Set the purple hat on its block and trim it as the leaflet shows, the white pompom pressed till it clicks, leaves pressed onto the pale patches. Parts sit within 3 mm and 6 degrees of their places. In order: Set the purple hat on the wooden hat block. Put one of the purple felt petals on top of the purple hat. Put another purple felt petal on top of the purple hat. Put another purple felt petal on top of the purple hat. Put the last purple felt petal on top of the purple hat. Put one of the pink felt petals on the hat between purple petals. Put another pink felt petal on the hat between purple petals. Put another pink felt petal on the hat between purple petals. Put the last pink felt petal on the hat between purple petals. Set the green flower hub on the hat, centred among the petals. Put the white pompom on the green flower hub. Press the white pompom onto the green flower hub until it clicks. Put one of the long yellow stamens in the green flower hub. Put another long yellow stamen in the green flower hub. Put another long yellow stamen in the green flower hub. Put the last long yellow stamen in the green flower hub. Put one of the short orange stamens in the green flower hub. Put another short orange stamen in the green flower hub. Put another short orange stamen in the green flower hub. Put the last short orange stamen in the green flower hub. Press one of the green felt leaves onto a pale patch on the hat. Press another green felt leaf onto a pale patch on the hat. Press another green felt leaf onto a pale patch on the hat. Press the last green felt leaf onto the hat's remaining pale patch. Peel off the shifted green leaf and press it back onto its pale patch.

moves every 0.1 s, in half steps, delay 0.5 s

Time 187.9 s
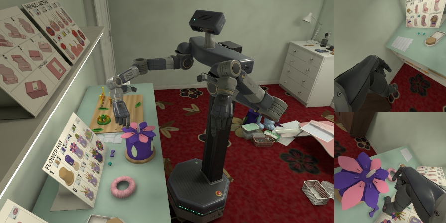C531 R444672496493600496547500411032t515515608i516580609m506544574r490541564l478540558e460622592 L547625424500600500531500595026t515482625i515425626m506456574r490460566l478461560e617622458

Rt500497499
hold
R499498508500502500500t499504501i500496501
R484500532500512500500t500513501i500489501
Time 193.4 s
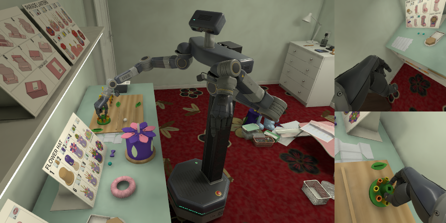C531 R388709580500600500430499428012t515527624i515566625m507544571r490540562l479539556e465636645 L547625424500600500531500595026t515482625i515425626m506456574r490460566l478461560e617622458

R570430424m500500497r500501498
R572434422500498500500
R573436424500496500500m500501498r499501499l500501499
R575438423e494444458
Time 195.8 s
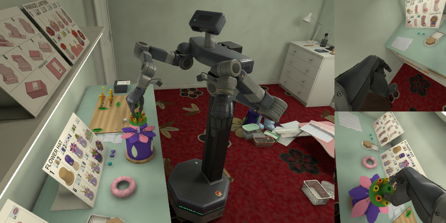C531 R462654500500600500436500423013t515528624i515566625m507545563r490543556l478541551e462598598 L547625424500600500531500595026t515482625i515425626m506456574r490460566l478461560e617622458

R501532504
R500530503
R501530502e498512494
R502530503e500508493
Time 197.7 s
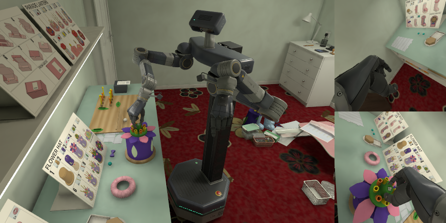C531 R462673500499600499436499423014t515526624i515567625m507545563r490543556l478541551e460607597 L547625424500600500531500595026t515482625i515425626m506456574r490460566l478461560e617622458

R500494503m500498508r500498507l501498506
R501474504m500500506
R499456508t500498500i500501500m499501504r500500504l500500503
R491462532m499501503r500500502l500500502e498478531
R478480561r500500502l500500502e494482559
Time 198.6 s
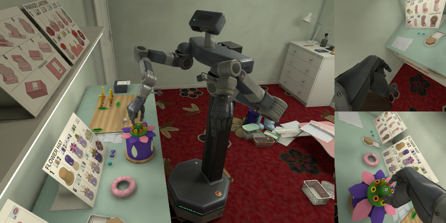C531 R461666502499600499436498423023t515520624i515574625m506543573r490541564l478540558e460604600 L548625424500600500531500595026t515482625i515425626m506456574r490460566l478461560e617622458

R459556602e513526595
R462560600e519528590
R462564600e524530584
R461566598e528530576
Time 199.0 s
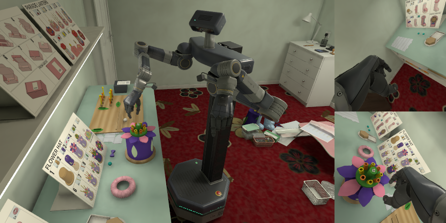C531 R451670524499600499436499423024t515520624i515574625m506543574r490541566l478539559e459604622 L547625424500600500531500595026t515482625i515425626m506456574r490460566l478461560e617622458

R461566596e531530569
R461566596e531526559
R459566597502500499500
R461564596
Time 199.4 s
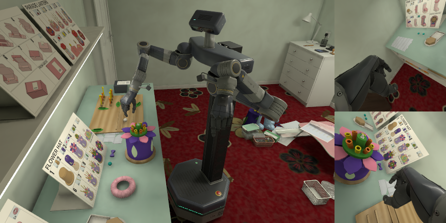C531 R443682543499600499436499423024t515520624i515574625m506543574r490541566l478539559e461608638 L548625424499600500531500595026t515482625i515425626m506456574r490460566l478461560e617622458

R468552581
R476536562e518504524
R487518537
R497506512
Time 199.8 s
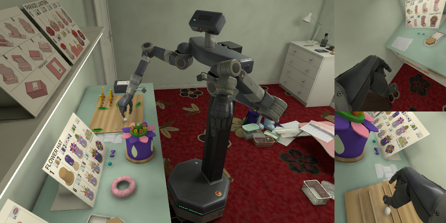C531 R433699567500600500436500423024t515520624i515574625m506543574r490541566l478539559e470616657 L547625424500600500531500595026t515482625i515425626m506456574r490460566l478461560e617622458

hold
hold
R502514499
R502530499
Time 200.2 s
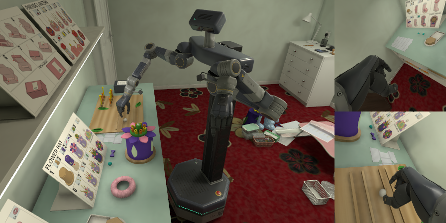C531 R427707581500600500436500423024t515520624i515574625m506543574r490541566l478539559e474618663 L547625424500600500531500595026t515482625i515425626m506456574r490460566l478461560e618621458

R502534499
R500530500
R502528499
R501526502t501503500i500497500
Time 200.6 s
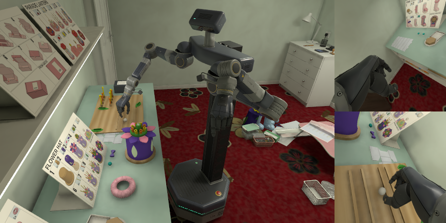C531 R427709581500600500436500423024t515520624i515574625m506543574r490541566l478539559e474619662 L547625424500600500531500595026t515482625i515425626m506456574r490460566l478461560e618622458

R501514502t500511500i500489500
R504510505i500490501
Rt500510500i500489500
Rt501501500i501494499
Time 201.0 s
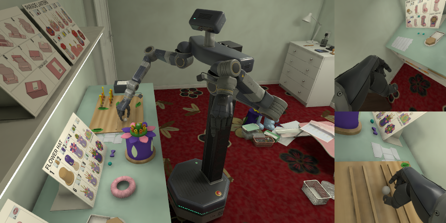C531 R427716581500600500436500423024t515520624i515574625m506543574r490541566l478539559e473625661 L547625424500600500531500595026t515482625i515425626m506456574r490460566l478461560e618622458

Rt500504499i501491498m500500497r500500498l500500498
R504510509t500504499r500500497
R504500509t500505499i501490498m500500497l501500497e496486498
R506486505m500500497r500500497
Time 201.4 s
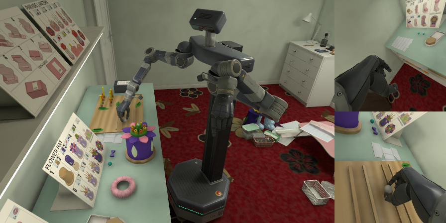C531 R426717580499600499436498423013t515529624i515570626m506543574r490541566l478539559e473626661 L548625424499600500531500595026t515482625i515425626m506456574r490460566l478461560e618622458

R509458488502502499500i501493499m500500497r500500497l501501498
R514434472m500500497l500500498
R529422444500502500500i501495499m500500497r500501498l500501498
R537416418500504500500e473466463
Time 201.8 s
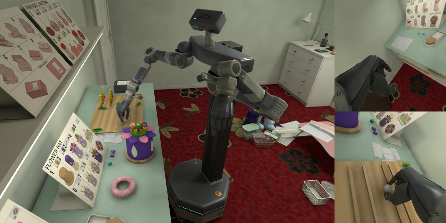C531 R426717580499600499436498423011t515530624i515568626m506543571r490541563l478539558e473626661 L548625424500600500531500595026t515482625i515425626m506456574r490460566l478461560e618622458

R540420406t501507498m500501499l500501499
R544426401500502500500
R545430400500504500500e461478427
R546432397500504500500e460470412
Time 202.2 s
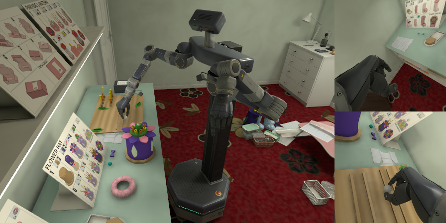C531 R430704573500600499435499424011t515529624i515566626m506544567r490541560l479540555e472620660 L547625425500600500531500595026t515482625i515425626m506456574r490460566l478461560e617622458

R547436396500504500500e465472402
R547438396e473472399
R547440396500502500500e481476393
R546442394500504500500e490474388
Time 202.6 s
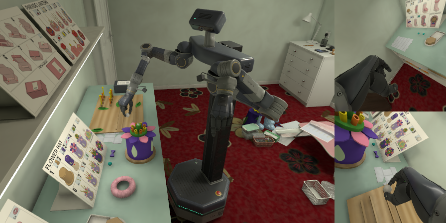C531 R438689554500600500433500426011t515530624i515566626m506544566r490541559l478541554e466616651 L547625424500600500531500595026t515482625i515425626m506456574r490460566l478461560e618622458

R548446393e499478384
R547450396498504501500e509482387
R541464410e515486402
R532478432t501505499e516494427
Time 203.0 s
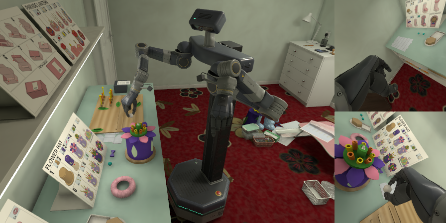C531 R450673527500600500431500428011t515530624i515566626m506544566r490541559l478541554e458608624 L547625424500600500531500595026t515482625i515425626m506456574r490460566l478461560e618621458

R517490465
R505496494
hold
hold
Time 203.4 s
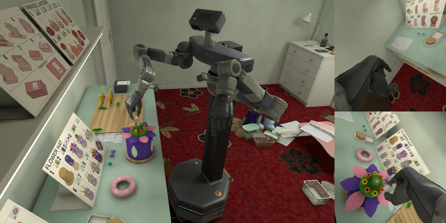C531 R459664506500600500429500430011t515530624i515566626m506544566r490541559l478541554e458604605 L547625424500600500531500595026t515482625i515425626m506456574r490460566l478461560e618621458

hold
hold
R500500503
R499500506
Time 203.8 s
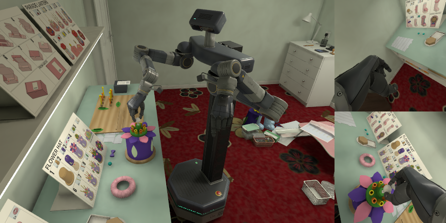C531 R462662499500600500429500430011t516529624i515566626m506544566r490541559l478541554e461603595 L547625424500600500531500595026t515482625i515425626m506456574r490460566l478461560e618621458

R499508506
R501518504
R501518504
R501514502
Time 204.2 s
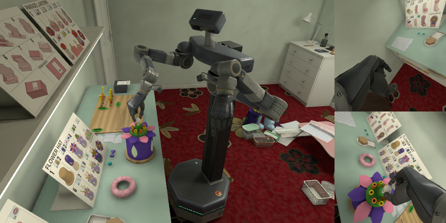C531 R462662499499600500429500430011t516529624i515566626m506544566r490541559l478541554e461603595 L548625424500600500531500595026t515482625i515425626m506456574r490460566l478461560e618622458

R500512503
R501514504
hold
hold
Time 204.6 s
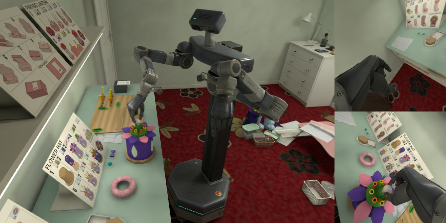C531 R461665500499600500429500430011t516529624i515566626m506544566r490541559l478541554e460605595 L547625424500600500531500595026t515482625i515425626m506456574r490460566l478461560e618622458

hold
Rt501503499i500497499
Rt500501500i500500501
Rt500499500i500502500
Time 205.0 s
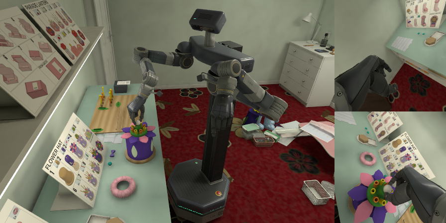C531 R462667500499600500429499430011t516529624i515566626m506544566r490541559l478541554e460606595 L548625424500600500531500595026t515482625i515425626m506456574r490460566l478461560e618621458

Rt500497500i500503500
Rt500496500i500504499
Ri500503500
Rm500500502r500500502l500500501
Rm500499505r500499504l500498503
R501494502i500499500m500500505r500499505
R503486500m500500505r500499503l500499504
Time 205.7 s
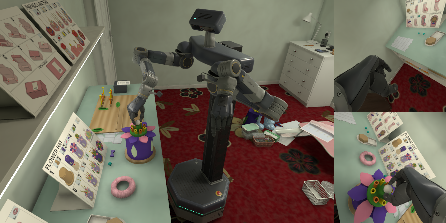C531 R461667500499600500429500430016t516526624i515569626m506544566r490541559l478541554e460606595 L547625424500600500531500595026t515482625i515425626m506456574r490460566l478461560e618622458

R503482500t499508500i500490499m500500504r500500503l501500503
R501484502t500504500i500494499
R500488503t501516496i502483495m500500499r500500499l501500499
R500488503499500498500t500504500i500496500m500500501r500500501l500500501e503488498
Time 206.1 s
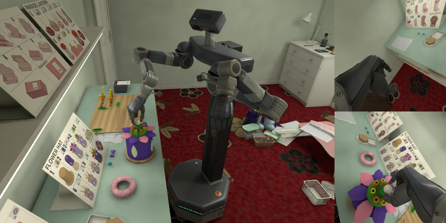C531 R461667500499600500429500430018t516524624i515571626m506544570r490540563l478539556e460606595 L548625424500600500531500595026t515482625i515425626m506456574r490460566l478461560e618621458

R502490503i500499501m500500501l500500501e503488498
R502494503t499498502i499503503m500500501e500500497
Rt500502501i500499501
Rt501514495i502486495m500500498r500500498l500500499
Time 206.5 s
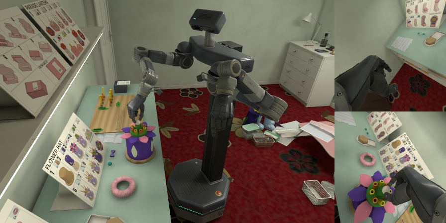C531 R461664499499600500429500430010t515529624i515564625m506544574r490540566l479539559e460605595 L548625424500600500531500595026t515482625i515425626m506456574r490460566l478461560e618622458

Rt500502500i500498500m499500500r499500500l500500499
Rl501500500
R502502503i499505502m500500501r500500501l500500501
R502508503
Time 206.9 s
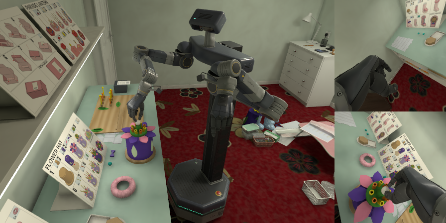C531 R462663499500600500429500430004t515533624i516560626m506544574r490540566l479539560e460603595 L548625424500600500531500595026t515482625i515425626m506456574r490460566l478461560e618621458

R501514504
R501516504
R501520504
R500526503
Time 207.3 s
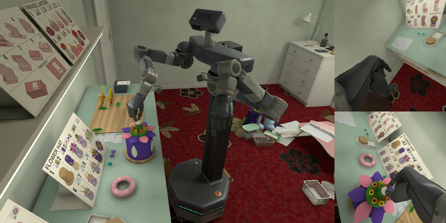C531 R461663499500600500429500430000t515537624i516557626m506544574r490540566l479539559e460604595 L547625424500600500531500595026t515482625i515425626m506456574r490460566l478461560e618621458

R500528503
hold
hold
R500508503
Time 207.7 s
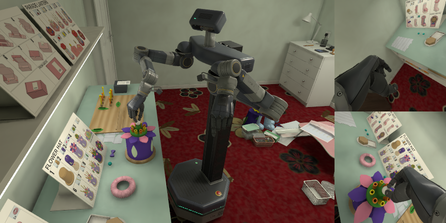C531 R462664499500600499429499430000t515536624i516558626m506544574r490540566l478539560e460605595 L548625424499600500531500595026t515482625i515425626m506456574r490460566l478461560e618621458

R499494506t501495501i500505500
R500492503t501485500i499515499
Rt500484499i499515499
Rt500490499i499509500
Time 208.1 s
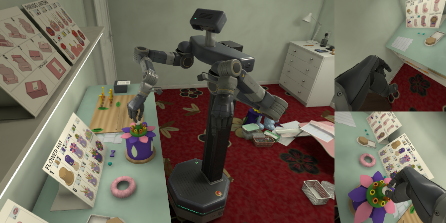C531 R462664499500600498429499430000t514536624i516558626m506544574r490540566l478539560e460605595 L548625425499600500531500595026t515482625i515425626m506456574r490460566l478461560e618621458

Rt500498500i500501501
hold
R500502503t500502500
R500510503e502498496
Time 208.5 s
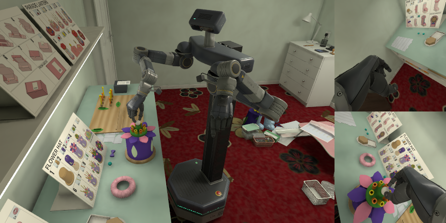C531 R461664499500600500429500430013t516527625i515566625m506544574r490540566l478539560e460605595 L547625424500600500531500595026t515482625i515425626m506456574r490460566l478461560e618622458

R502516503
R502518503
R502520503
hold
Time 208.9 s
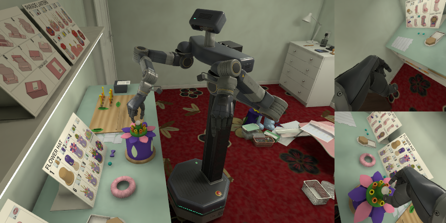C531 R462663499500600500429500430020t515522624i515571626m506544574r490540566l478539560e460605595 L548625424500600500531500595026t515482625i515425626m506456574r490460566l478461560e618621458

R501502502
hold
Rt500507500i500493499
Rt500510500
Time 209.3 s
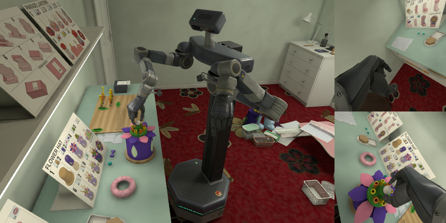C531 R461667499500600500429500430019t515523624i515571626m506544574r490540566l478539560e460605595 L547625424500600500531500595026t515482625i515425626m506456574r490460566l478461560e618622458

Ri500494500
Rt500499500i500499500
Rt500499499i500498499m500500499r500500499l500500499
Rm500500498r500500498l501500498
R500496503t500504499i500497499
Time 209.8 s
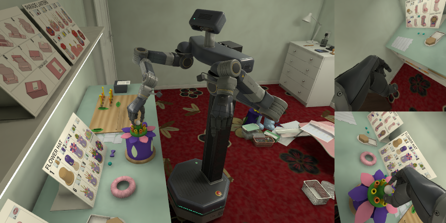C531 R461668499500600500429500430017t515524624i515569626m506544574r490540566l478539560e460606595 L547625424500600500531500595026t515482625i515425626m506456574r490460566l478461560e618622458

R501492504i500498500m500500498r500500498
R502490503l500500499
Rt500503500i500497500
Rt500502500
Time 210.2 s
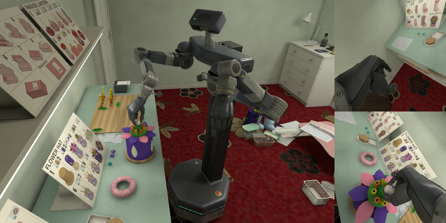C531 R461668499500600500429500430014t515526624i515565625m506544573r490540566l478539559e460606595 L547625424500600500531500595026t515482625i515425626m506456574r490460566l478461560e618622458

hold
hold
hold
hold
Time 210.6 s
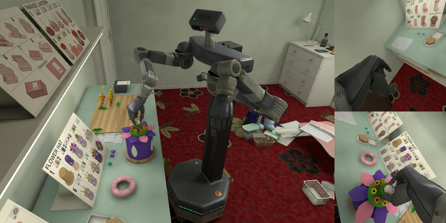C531 R461667499500600500429500430013t515527624i515566625m506544572r490540564l479539558e460606595 L547625424500600500531500595026t515482625i515425626m506456574r490460566l478461560e618622458

R501496504
hold
R501498504
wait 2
R502502503
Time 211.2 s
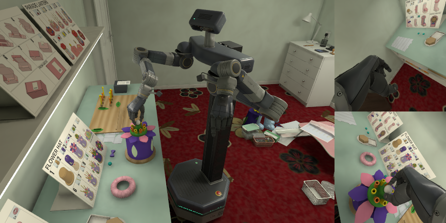C531 R461667499500600500429500430013t515527624i515565626m506544571r490540564l479539557e460606595 L547625424500600500531500595026t515482625i515425626m506456574r490460566l478461560e618622458

R504504502i500498500
Rt500501500i500499500
Rt500499500i500501500
Rt500498500i500502500
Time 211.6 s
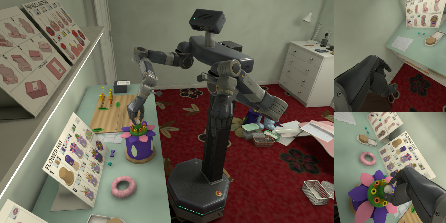C531 R461667500500600500429500430013t515527624i515565626m506544571r490540564l479539557e460606595 L547625424500600500531500595026t515482625i515425626m506456574r490460566l478461560e618622458

Rt500496500i500504500
Rt500496500i500505500
Rm500500501r500500501l500500501
Rt500499500m500500502r500500502
Rl500500502
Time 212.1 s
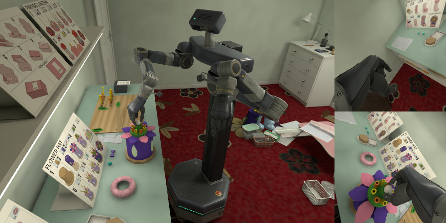C531 R462668500500600500429500430015t515525625i515566626m506544571r490540564l479539557e460606595 L548625424500600500531500595026t515482625i515425626m506456574r490460566l478461560e618622458

Rm500500502
R501496504
R501476504
R499458508t500505500i500495500e504476505
R482472530500502500500t500503499i500496499m500500499e497480527
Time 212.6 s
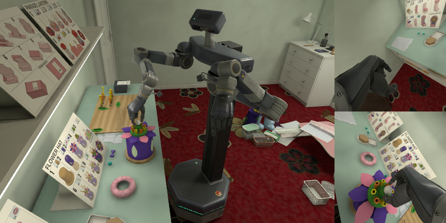C531 R462668499500600500429500430021t515522625i515571626m506544573r490540565l479539558e460606595 L547625424500600500531500595026t515482625i515425626m506456574r490460566l478461560e618622458

R464498559500506500500t500504500i500496500m499500500e491494552
R447512586500508500500i500496499e488504581
R435516605500508500500t500502500m500500499r500500499l500500499e491508599
R430516611500510500500t500501500i499500500m500500501r500500501l501500500e498506606
R430516611500510500500i500501500e506510600
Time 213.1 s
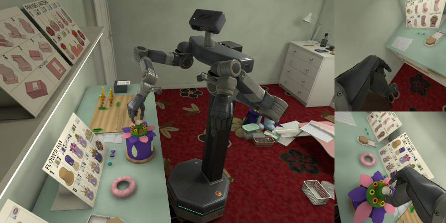C531 R461663500500600499429500430019t515523625i515571626m506543574r490540566l478539559e460604596 L547625424500600500531500595026t515482625i515425626m506456574r490460566l478461560e618622458

R432516610502510499500m500500501r500500501l500500501e513512599
R431516608502510499500e520508592
R431516608500510500500e526510585
R432516610500510500500e529514580
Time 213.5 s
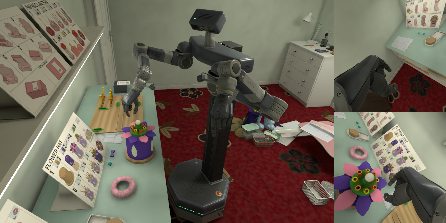C531 R450664517500600500425500434013t515526624i515565625m506543574r490540566l478539559e458603613 L547625424500600500531500595026t515482625i515425626m506456574r490460566l478461560e618621458

R430516611500510500500e533514575
R430516611500510500500e533516565
R430516611500510500500e533520558
R431516608500510500500e529520546
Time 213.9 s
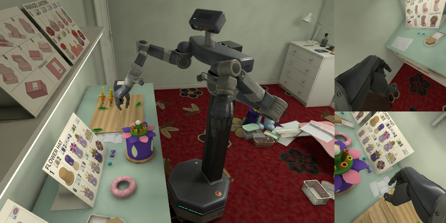C531 R432669544500600500419500441013t515527624i516567625m506543574r490540566l478539560e462606641 L548625424500600500531500595026t515482625i515425626m506456574r490460566l478461560e618622458

R431518608500510500500e527524540
R431518608501510502500e525524534
R431518608501510502500e518530524
R431520608500510500500e511530515
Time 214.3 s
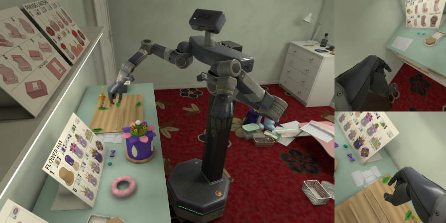C531 R418672566501600500416500446013t515527624i516567625m506543574r490540566l478539560e468609653 L547625424500600500531500595026t515482625i515425626m506456574r490460566l478461560e618622458

R432522610500510500500e506530508
R432524607501510502500e499540498
R432526607501510502500e493538490
R434528603500508500500e483534477
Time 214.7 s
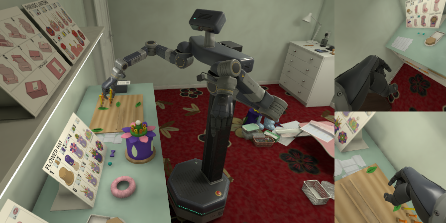C531 R400677593500600500411500454013t515527624i516567625m506543574r490540566l478539560e475616664 L547625424500600500531500595026t515482625i515425626m506456574r490460566l478461560e618622458

R444524586498508501500e480532473
R459518565501506502500
R480512537501504502500
R495502511
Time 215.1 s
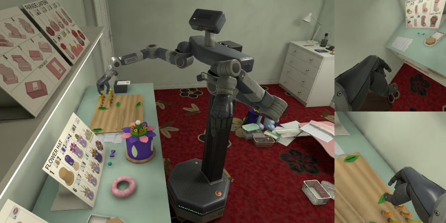C531 R385681614501600500408501460013t515527624i516567625m506543574r490540566l478539560e476622665 L547625424500600500531500595026t515482625i515425626m506456574r490460566l478461560e618621458

hold
R502496499501500502500
hold
hold
